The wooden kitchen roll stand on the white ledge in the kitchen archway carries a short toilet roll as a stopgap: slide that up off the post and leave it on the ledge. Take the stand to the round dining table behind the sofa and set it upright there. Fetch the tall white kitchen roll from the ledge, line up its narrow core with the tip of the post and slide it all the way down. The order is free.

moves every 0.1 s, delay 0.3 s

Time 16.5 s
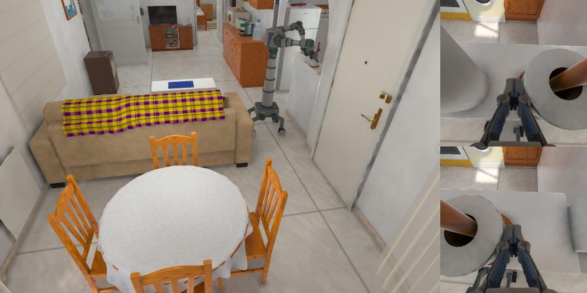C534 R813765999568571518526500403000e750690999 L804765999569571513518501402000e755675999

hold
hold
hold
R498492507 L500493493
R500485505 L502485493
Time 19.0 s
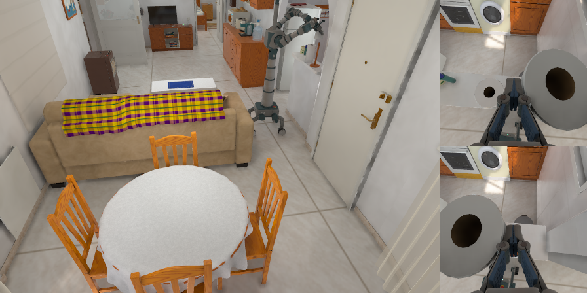C534 R812684999567571521530500405000e738648999 L803685999569571516522501402000e730638999

R488504558501495499500e513496542 L488503547500497500500
R488507557501496500500e512498545 L488506546500498500500
R487512556501496500500 L489510546
R487515555 L490514546500500500500
R487518554 L491518545
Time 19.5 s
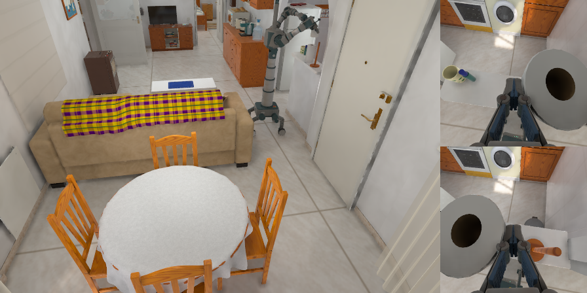C534 R809687999566571525536500407000e745644999 L797687999568571520528501404000e720641999

R487520553500498499500 L491520544
R487521552 L490521543e479525534
R487522551 L490521542e477526531
R487525548 L491524540e477529529
R488530544 L492528536e482538527
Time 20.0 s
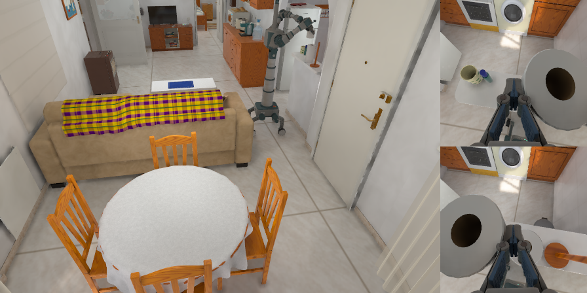C534 R805698999565571526537500407000e749647999 L793698999568570521529501404000e709654999

R490537535 L494536527e488540523
R491544525 L496544517e494539517
R493548514 L497548506e500532510
R495551506 L498550497e505524505
R495551502 L499551493e510524502
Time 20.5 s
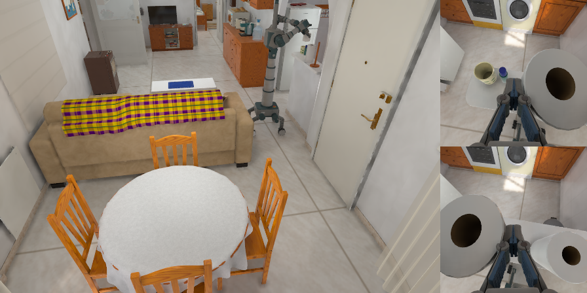C534 R801717999565571526537499407000e750657999 L790717999568570521529500404000e699673999

R495552501e511537510 L499551493e511526501
R495551502e515548506 L498551494
R495551503e513551505 L499551494e512524498
R495547503501499500500e510551505 L499548494500501500500e512525497
R494542503e505543506 L498542494e510521497
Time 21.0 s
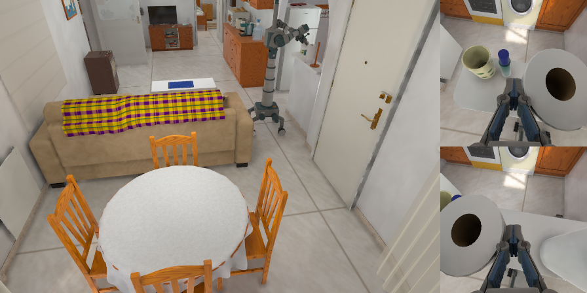C534 R801746999566571526538500407000e756675999 L790746999568570521529500404000e703686999

R495530503 L498530494
R494520503 L498520494
R494513503 L499514494
R495510503e499516504 L499510494
R496504503e500515501 L499504493
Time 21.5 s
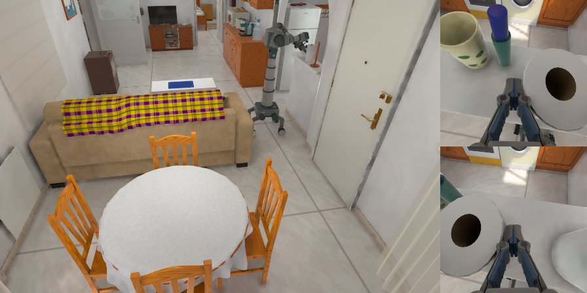C534 R801766999566571526538500407000e759692999 L790767999568570522530501405000e708696999

Re499509502
R495502504 L500502494
hold
R495502503 L499502495
R497502499 L498501499
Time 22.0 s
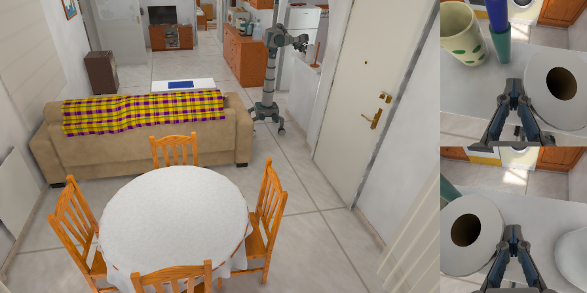C534 R801769999566570526537500407000e759696999 L790769999568570522530500405000e709697999

R499500494 L496500503e492504504
R500494492 L495493506e487505506
R501484491 L495484507e485502506
R500471493 L497471503e486494505
R500461495 L498461500e489488503
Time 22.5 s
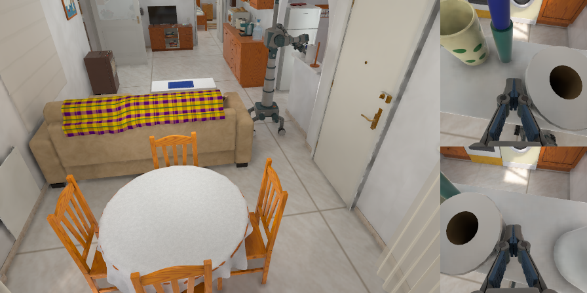C534 R801769999565571527538500408000e760696999 L789769999568571520529500404000e705698999

R499458496 L497457499500500501500
R496456496500500501500 L496455498
R493452495499500502500 L493452497499500502500
R489451493498500503500 L489450496499500503500
R487450493498500504500 L487449495499499504500
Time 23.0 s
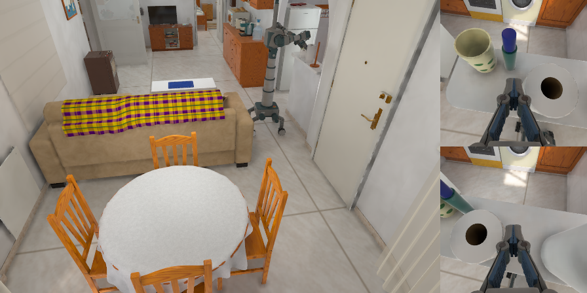C534 R801749999565571528539501408000e761683999 L787749999567571520528500404000e698693999

R487450491498500504500 L486449493499499504500
R487453484498501504500 L487452486499501504500e501482497
R487459475498502504500 L488458478499502505500e508478494
R488472462498503504500 L491471465499503505500
R489486451499505504500 L494486455499504504500
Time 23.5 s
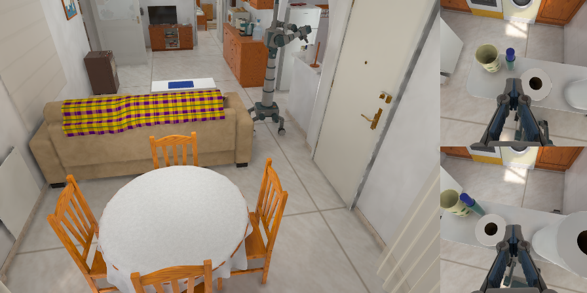C534 R795723999560576525538500408000e758667999 L781723999563576518528500404000e695685999

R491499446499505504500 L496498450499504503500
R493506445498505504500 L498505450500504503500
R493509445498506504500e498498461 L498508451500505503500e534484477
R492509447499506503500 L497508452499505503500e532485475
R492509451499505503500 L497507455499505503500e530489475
